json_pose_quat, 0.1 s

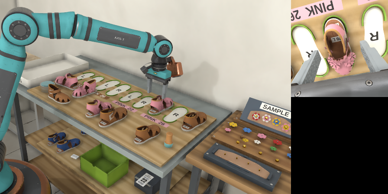R 725 -352 105, 0 0 -100, -11 99 0, 73. Base. Camera -169 -1122 675, 65 61 -45, 71 -71 7
{"arm": {"position": [0.725, -0.352, 0.105], "rotation": [0.001, -0.053, 0.999, 0.001], "gripper": 0.073}, "base": [0.000, 0.000, 0.000]}

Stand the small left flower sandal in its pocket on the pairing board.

{"arm": {"position": [0.665, -0.321, 0.125], "rotation": [0.001, -0.045, 0.999, 0.001]}}
